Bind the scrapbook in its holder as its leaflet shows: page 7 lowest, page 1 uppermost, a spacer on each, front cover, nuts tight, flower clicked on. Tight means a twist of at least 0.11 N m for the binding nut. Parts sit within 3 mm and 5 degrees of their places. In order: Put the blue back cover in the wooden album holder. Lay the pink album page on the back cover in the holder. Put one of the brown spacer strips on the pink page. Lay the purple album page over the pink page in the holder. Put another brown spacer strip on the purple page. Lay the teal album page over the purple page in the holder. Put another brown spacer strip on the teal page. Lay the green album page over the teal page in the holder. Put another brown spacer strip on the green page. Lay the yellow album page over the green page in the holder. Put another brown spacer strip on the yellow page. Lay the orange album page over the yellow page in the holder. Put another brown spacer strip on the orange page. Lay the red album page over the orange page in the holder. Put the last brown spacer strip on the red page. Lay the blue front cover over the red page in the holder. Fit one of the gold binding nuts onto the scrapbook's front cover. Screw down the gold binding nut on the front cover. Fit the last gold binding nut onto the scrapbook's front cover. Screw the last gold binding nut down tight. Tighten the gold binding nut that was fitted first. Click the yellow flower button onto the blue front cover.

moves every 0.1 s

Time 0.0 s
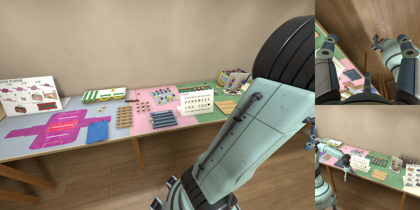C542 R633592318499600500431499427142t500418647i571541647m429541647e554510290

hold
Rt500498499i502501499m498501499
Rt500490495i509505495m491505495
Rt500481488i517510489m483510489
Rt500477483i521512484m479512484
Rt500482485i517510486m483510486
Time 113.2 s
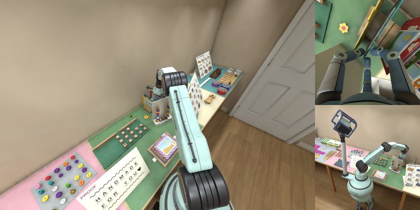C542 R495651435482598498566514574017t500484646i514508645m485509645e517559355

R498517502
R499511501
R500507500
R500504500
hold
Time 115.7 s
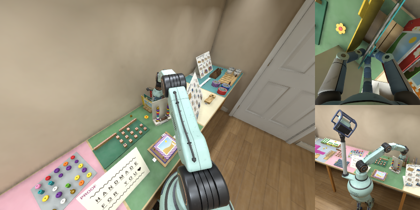C542 R494656435482598498566514574004t500486647i506504647m493504646e517562357

R500479500503500497500
R499469499505501495500
R498457500507501493500
R496449500508501493500
R494444502506501495500
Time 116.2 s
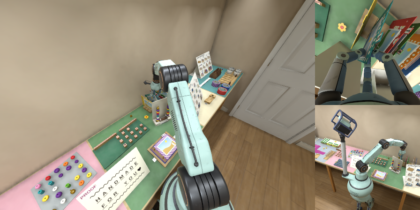C542 R493634436492599510567498574004t500486647i506504647m493504646e515549349

R495443505503501497500
R496443506
R499444504500499501500
R508448498501498505500
R519453493503495508500
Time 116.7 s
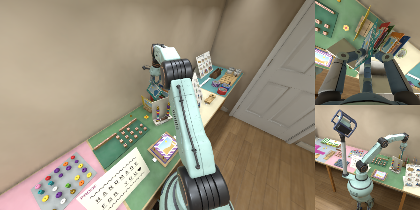C542 R495604437489599513566498575004t500486647i506504646m493504646e516542344

R528459488506490512500
R533466485508484515500
R531472485509480518500
R527478487510479520500
R522483489510481524500
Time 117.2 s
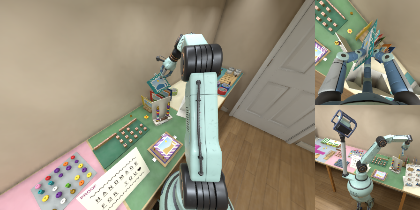C542 R509588430453586519539501592004t500486647i506504646m493504646e530528332

R519486489510484527500
R518489491511489530500
R518491493510494532500
R519493496509498533500
R519495500509500531500
